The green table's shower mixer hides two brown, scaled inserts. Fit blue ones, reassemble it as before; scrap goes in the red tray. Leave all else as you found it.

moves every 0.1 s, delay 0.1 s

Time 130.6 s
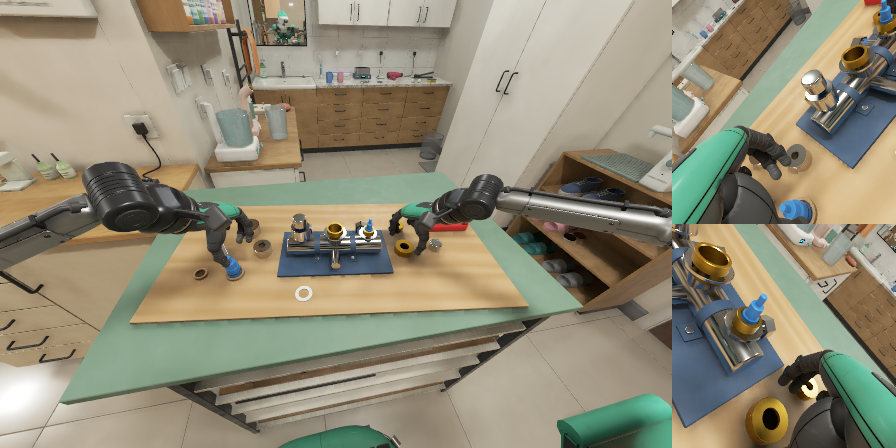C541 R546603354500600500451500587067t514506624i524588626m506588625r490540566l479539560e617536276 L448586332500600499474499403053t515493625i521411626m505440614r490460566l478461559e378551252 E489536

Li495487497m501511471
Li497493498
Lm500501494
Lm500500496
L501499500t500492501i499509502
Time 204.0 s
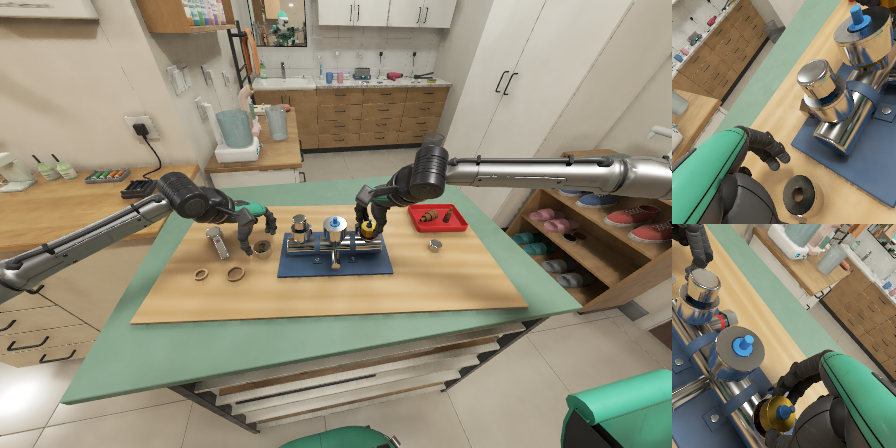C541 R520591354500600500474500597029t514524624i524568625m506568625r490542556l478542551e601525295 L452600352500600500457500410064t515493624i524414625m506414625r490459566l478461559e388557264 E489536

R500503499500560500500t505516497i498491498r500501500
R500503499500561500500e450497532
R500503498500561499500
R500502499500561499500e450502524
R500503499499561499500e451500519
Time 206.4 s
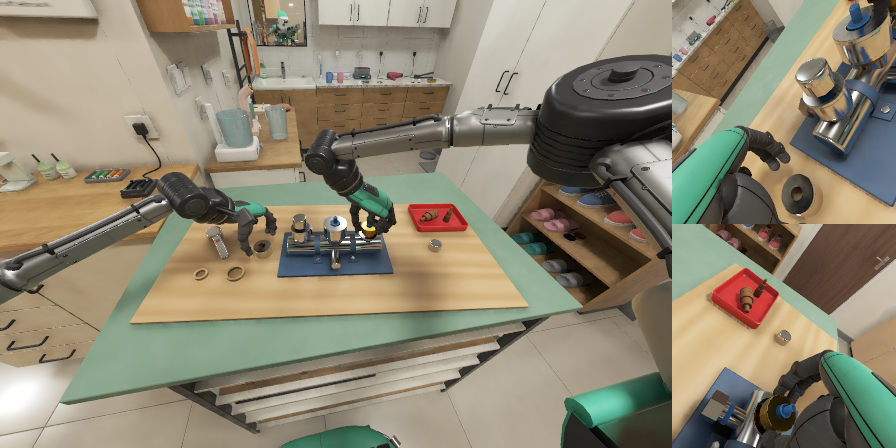C541 R520591353500600500599500513034t516521624i524571626m506570625r490543556l478542551e566516311 L452600352500600500457500410064t515493624i524414625m506414625r490459566l478461559e388557264 E489536

R501498500500445499500t500498500i500503500r500500501l500500501
R500499499500443499500t500499500m500502500r500499502l501498503e540489483
R500499500500442500500r500498506l501497504
R500499500500442500500r500499504l500499503
R500499500500442500500l501498503
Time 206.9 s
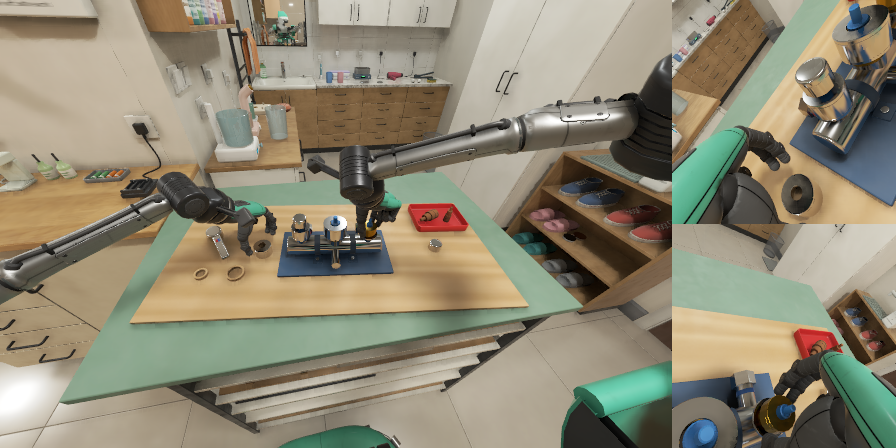C541 R520591353500600500546500589040t516519624i524574626m506574625r490541560l478539554e587513303 L452600352500600500457500410064t515493624i524414625m506414625r490459566l478461559e388557264 E489536

R500499499500442500500r500500502l501500504
R500499500500443500500l501500504
R501499501500448500500r500500502
R501499501500454500500r500500502
R501499501500457501500r500500502 L500500500
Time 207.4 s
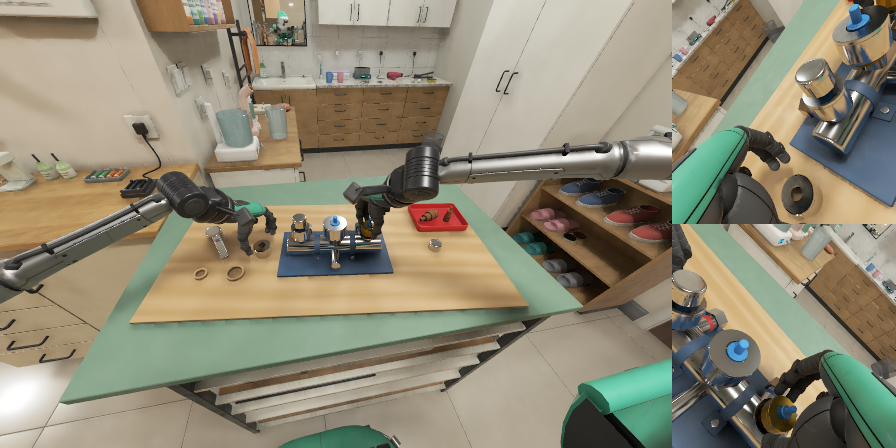C541 R520590353501600500454500589040t515519624i524574626m506574625r490541563l479539559e604519291 L452600352500600500457500410064t515493624i524414625m506414625r490459566l478461559e388557264 E489536

R500499501500459501500
R500499502500460501500r500499501
R500500501499460500500r500499501
R500500501499457500500
R500499501499454500500r500500501
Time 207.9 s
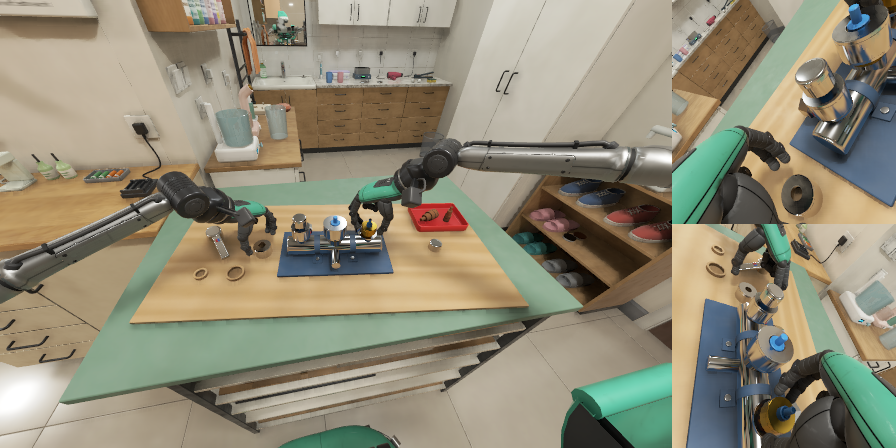C541 R520590353501600501410501544040t515519624i524574626m506574625r490540565l479539559e605523292 L452600352500600500457500410064t515493624i524414625m506414625r490459566l478461559e388557264 E489536

R500499501499449500500
R500500500500445500500e467507528
R499500499500442500500
R499499500500442499500
R499499500499442498500e448504527
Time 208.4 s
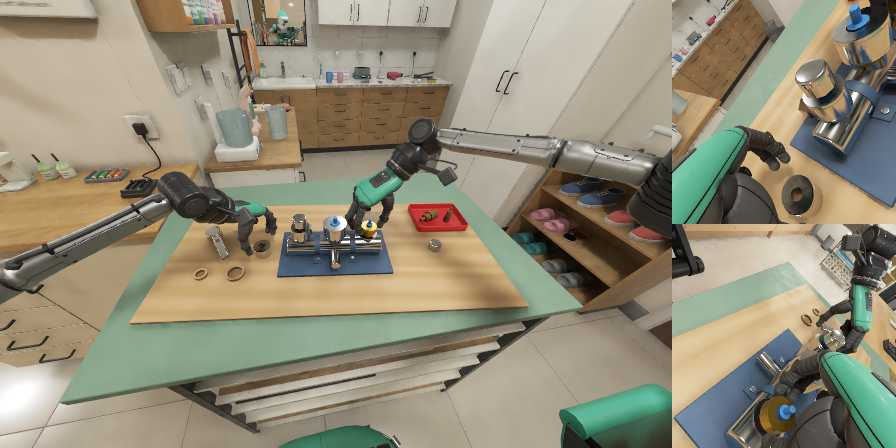C541 R520590353499600501414500450040t515519624i524574626m506574625r490540566l479539559e588530306 L452600352500600500457500410064t515493624i524414625m506414625r490459566l478461559e388557264 E489536

R500500500500442498500
R500499499500441498500
R500500499500442498500e453498513
R500499500500449497500
R501499501500459497500
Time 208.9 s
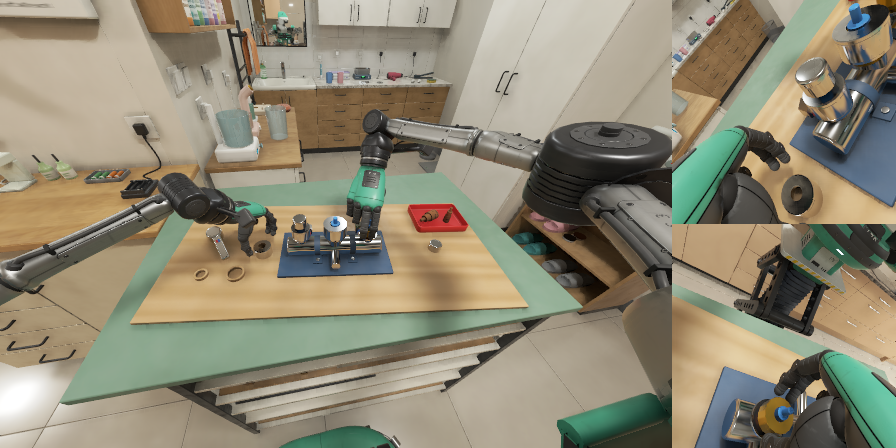C541 R520591353498600500495500400040t515519624i524574626m506574625r490540566l479539559e565530314 L452601352500600500457500410064t515493624i524414625m506414625r490459566l478461559e388557264 E489536

R501500500500476498500
R501500500501490499500
R501500500501498499500
hold
R500499500
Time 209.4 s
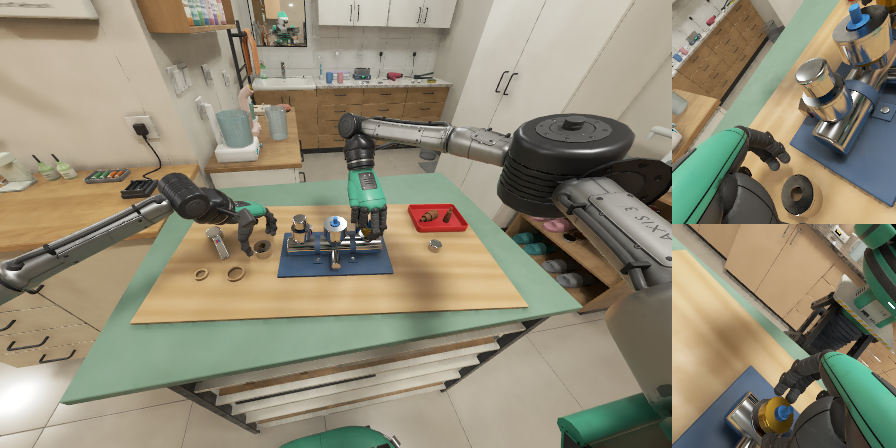C541 R520591353500600501524501403040t515519624i524574626m506574625r490540566l479539559e562530315 L452601352500600500457500410064t515493624i524414625m506414625r490459566l478461559e388557264 E489536

Rt500505500i500494500m500496500
R500499500500499500500
Rt499505500i500494500m500496500
R500500500500500500500t499500500i500498500m500496500
R500500500500501500500t500503499i499497499m500499500
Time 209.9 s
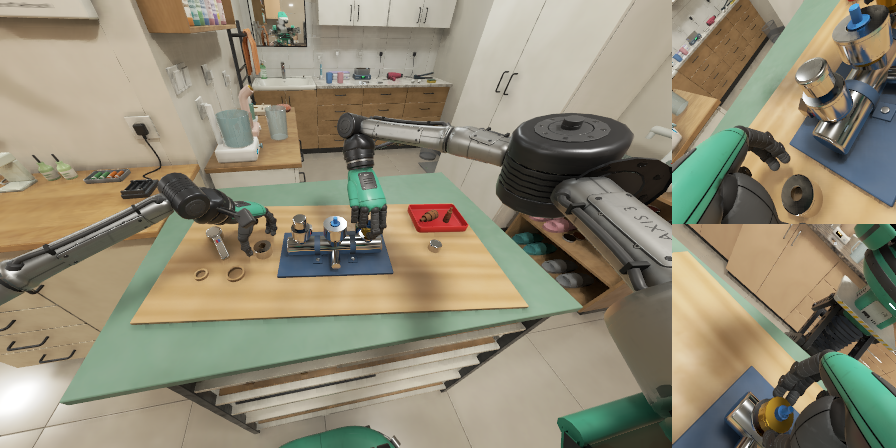C541 R520590353500600500525501403032t515522625i524569626m506569625r490540566l479539559e562530315 L452601352500600500457500410064t515493624i524414625m506414625r490459566l478461559e388557264 E489536

R500500500500503500500t501509498i499494498m500497499r500500498l500500498
R500500500500510500500t501515497i499492498m500495498r500500497
R500500500500522500500t501515497i499491498l501500497e510498498
R500500500500536501500t502515496m500494498r500500497
R500500499500549501500i498490498r500500497l501501498
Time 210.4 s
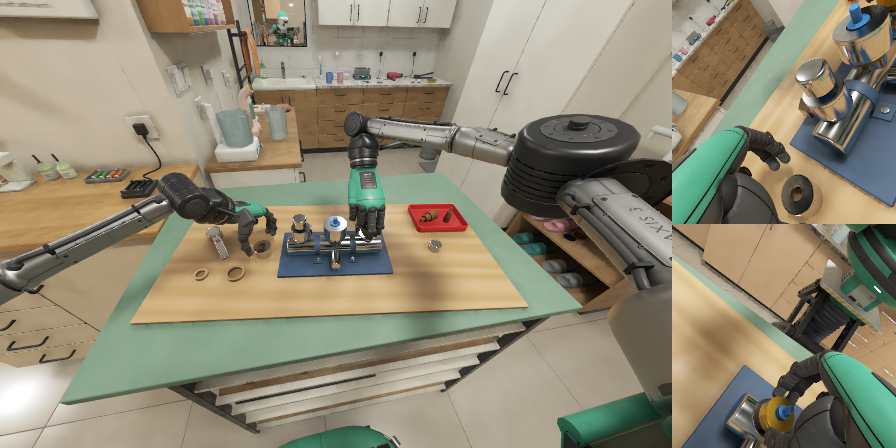C541 R520590353500600501497501400029t515524624i524568625m506568625r490540563l479539557e566530314 L452600352500600500457500410064t515493624i524414625m506414625r490459566l478461559e388557264 E489536

R500500499500557501500t502511498i498492499m500495499l501500498e545502488
R500500500500559501500t502513497i498492498r500500497l500500498
R500500500500560501500t502515497i499491498l500500498e553497477
R500500500501560502500t503517496m500494498r500501497l500500498
R500501500501560502500t503518496i499490498l500501498e550495469
